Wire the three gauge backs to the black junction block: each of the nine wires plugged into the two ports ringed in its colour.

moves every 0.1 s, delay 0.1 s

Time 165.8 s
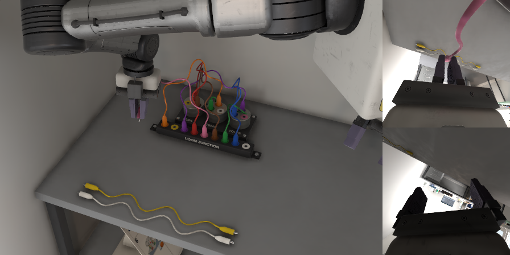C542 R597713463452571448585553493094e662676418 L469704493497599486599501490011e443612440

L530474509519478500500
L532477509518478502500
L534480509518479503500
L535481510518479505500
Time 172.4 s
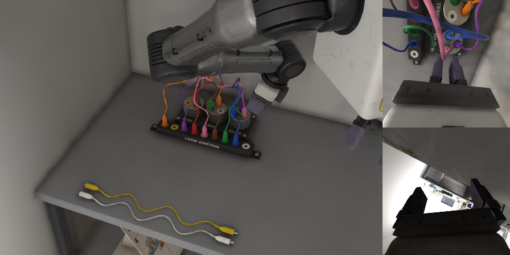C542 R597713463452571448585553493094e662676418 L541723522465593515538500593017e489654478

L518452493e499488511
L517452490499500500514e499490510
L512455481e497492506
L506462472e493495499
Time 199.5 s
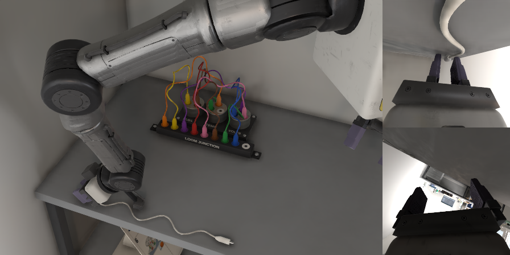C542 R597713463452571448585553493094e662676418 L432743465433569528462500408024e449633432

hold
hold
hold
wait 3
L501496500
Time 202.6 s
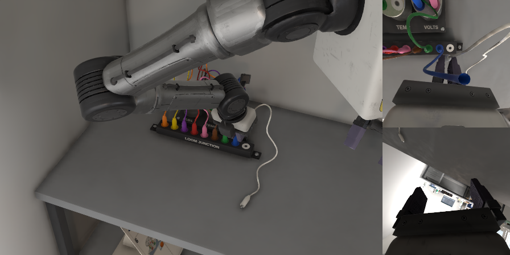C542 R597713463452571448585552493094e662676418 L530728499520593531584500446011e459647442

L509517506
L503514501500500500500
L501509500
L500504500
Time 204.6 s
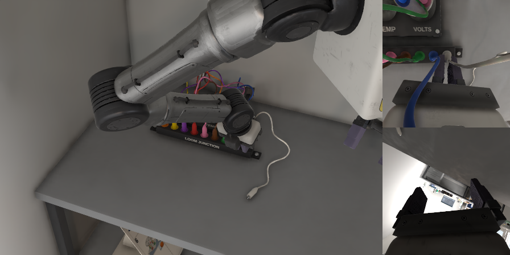C542 R597713463452571448585553493094e662676418 L532737499521592533584500446011e465654443

hold
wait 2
L499505499
L499507499
L499509499
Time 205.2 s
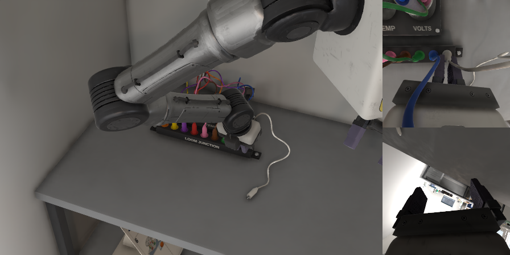C542 R597713463452571448585553493094e662676418 L532737499521592532584500446011e465654443

L498509498
L498507498
hold
hold
L499504499
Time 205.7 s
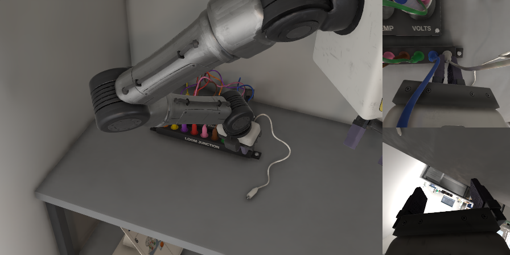C542 R597713463452571448585553493094e662676418 L532738499521592533584500446011e465654443

L500501500499499501510
L500500500499499501507
hold
hold
hold
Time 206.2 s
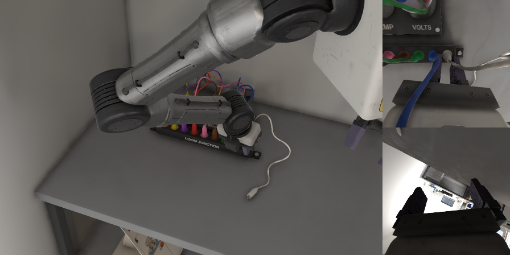C542 R597713463452571448585553493094e662676418 L532738499520593532585500447021e465655443

hold
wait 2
L500496499
L498491497
L496484493498501501500
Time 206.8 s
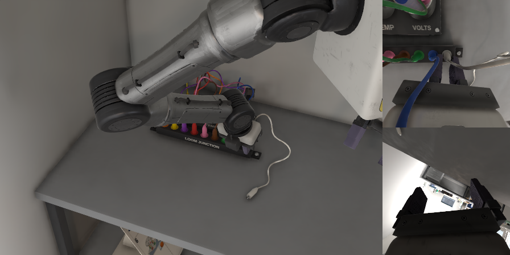C542 R597713463452571448585553493094e662676418 L532737499520593532585500447018e465654443

L494479489496501503513
L493477483491501506500
L493478477486502509500
L496480473481503512500e497489517
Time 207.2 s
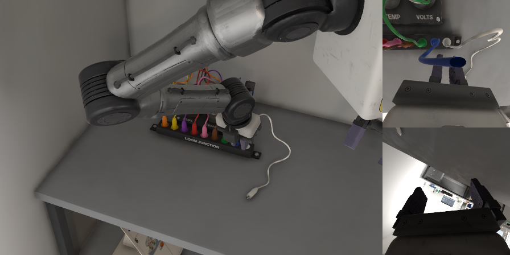C542 R597713463452571448585553493094e662676418 L530728493514596523584500446018e461650442

L499483470479504514500e503494522
L504487469478504515500
L508492468477504515500
L511498469477504516500
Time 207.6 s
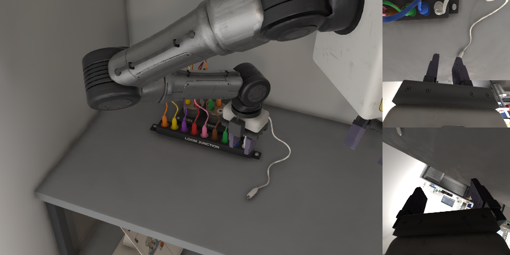C542 R597713463452571448585553493094e662676418 L530722480495600494581500441031e462647449

L512503471478504517500
L512510474479503517500
L511516477479503517500
L508520482480503516500e537519522
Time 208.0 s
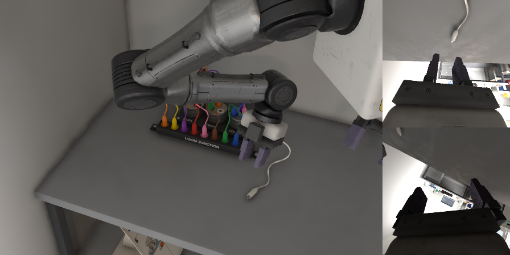C542 R597713463452571448585552493094e662676418 L534724469471589465578501437031e473655459

L506521486481504515500e536512526
L502518492486503512500e529506523
L500513496491502508500e520504515
Le509502507
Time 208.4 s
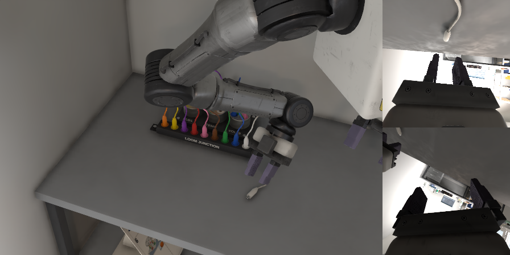C542 R597713463452571448585552493094e662676418 L536732463453571447575500434031e487661468

L499502500499500501500
hold
hold
L500503500500500500493
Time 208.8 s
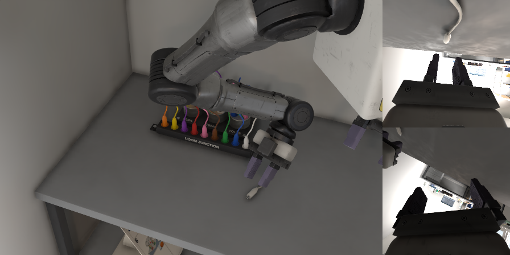C542 R597713463452571448585553493094e662676418 L536733463451568446574500433031e490661469

L498507501
L497513501501500499500
L497517502
L497517501
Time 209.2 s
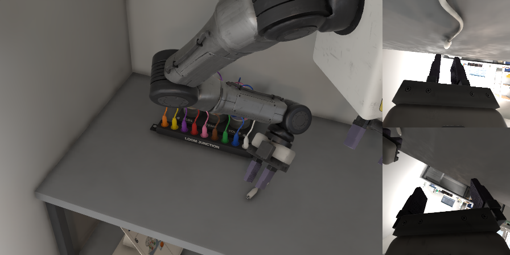C542 R597713463452571448585553493094e662676418 L535737464452569446575500433024e490662469

L499515501
L499511500
L500506500
L500502500
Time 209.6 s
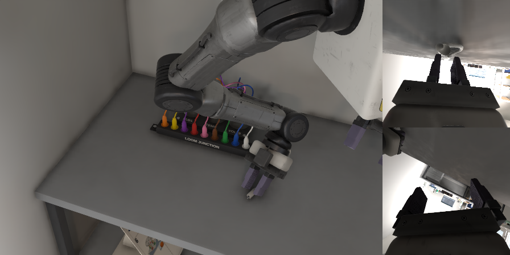C542 R597713463452571448585553493094e662676418 L534743464452569446575500433024e492664468

hold
L500500500500499500476
hold
hold
hold
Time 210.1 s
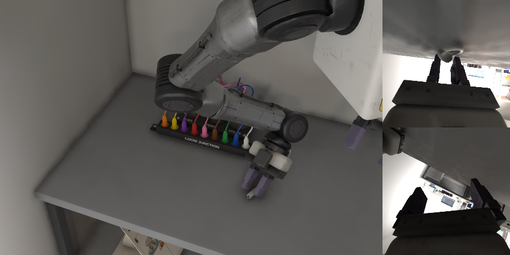C542 R597713463452571448585553493094e662676418 L534743464452569446575500434022e493664468

hold
hold
hold
hold
L500495501501500499500
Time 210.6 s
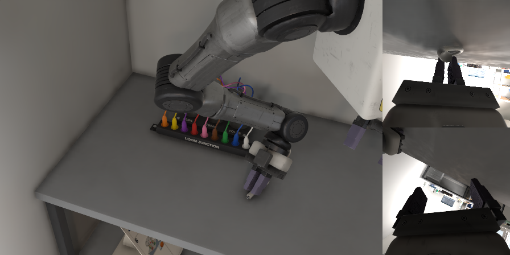C542 R597713463452571448585553493094e662676418 L534743464452569446575500434011e493664468

L500488501502500498500
L499474504507498495500
L498462507512496491500
L496452511517495486500e455470492
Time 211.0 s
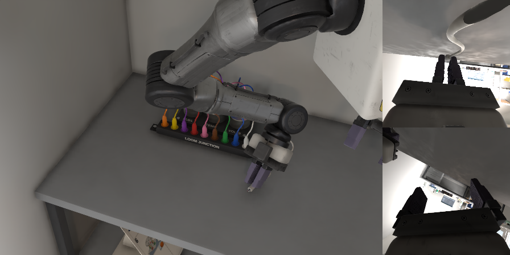C542 R597713463452571448585553493094e662676418 L534735465457576451576501435011e488661468

L496447514520494484500e452465488
L495445516522493483500
L495446517523493483500
L493447519524493484500
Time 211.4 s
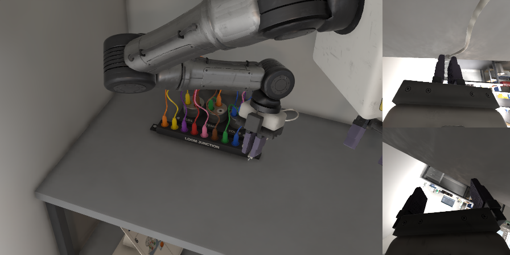C542 R597713463452571448585553493094e662676418 L533713471481594473582500442011e469648463

L492449521524493484500
L491453524525493485500
L489457528525493486500
L487462534524493488500
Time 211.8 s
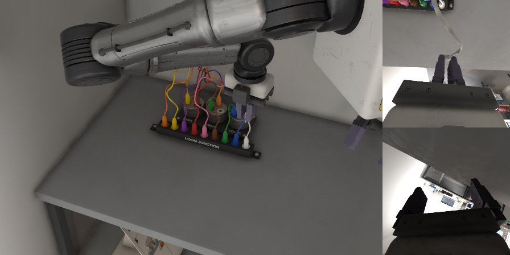C542 R597713463452571448585553493094e662676418 L529692480504600507587500451011e454635450

L485470539521493490500e484475479
L484484546514493493500
L484498551508493496500
L486514551504493498500
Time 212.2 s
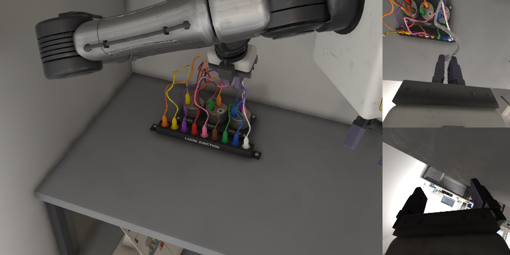C542 R597713463452571448585553493094e662676418 L523682498514594532592500460011e447625442

L488528548501493500500
L491540543500494500500
L494548538500496500500e517521523
L497554532500497500500e519523522
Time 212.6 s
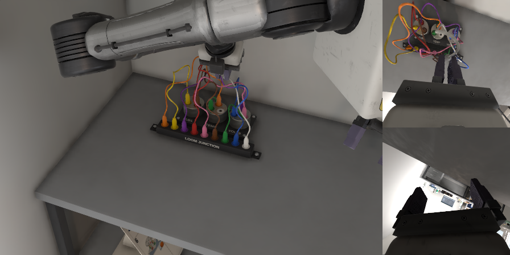C542 R597713463452571448585553493094e662676418 L519695517512593536595499469011e451630450

L499555528e522525521
L502554522
L503551516
L503541510
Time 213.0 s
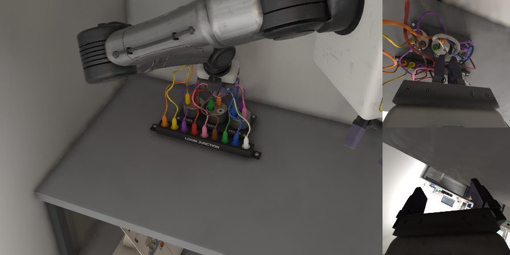C542 R597713463452571448585552493094e662676418 L518717529512593536596499471011e460639458

L502530505
L501519501
L500512499
L500507498
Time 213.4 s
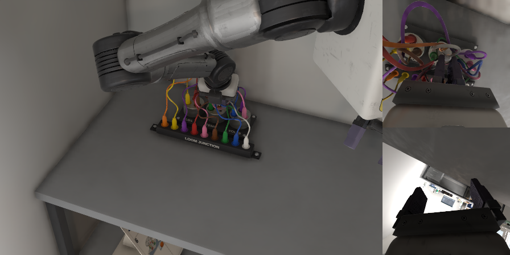C542 R597713463452571448585553493094e662676418 L519727531511592536596500471011e466646461

hold
hold
L501507497
L501508496498501500500
L501509495
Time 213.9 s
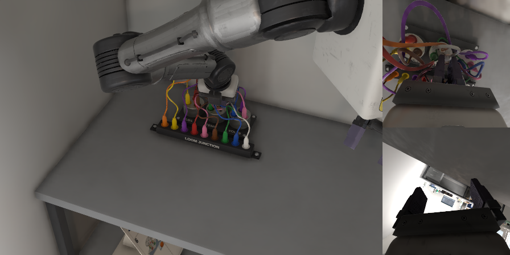C542 R597713463452571448585553493094e662676418 L519728532511592537596500471011e466646460

L501509495497500500500
hold
hold
L502508495
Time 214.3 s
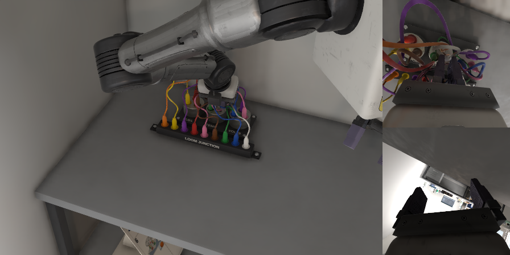C542 R597713463452571448585553493094e662676418 L519728531511593536595501470011e466646461

hold
hold
L502511494
L502514493
L502516493
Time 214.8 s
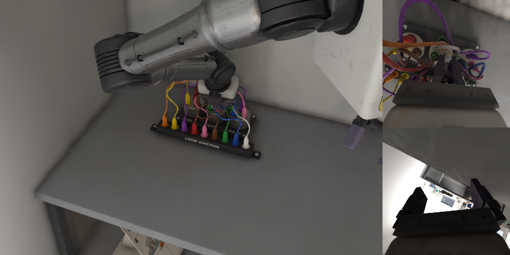C542 R597713464452571448585553493094e662676418 L519729531511592537595501470011e466647460

L501517492
L501517491
L501517489
L500517487
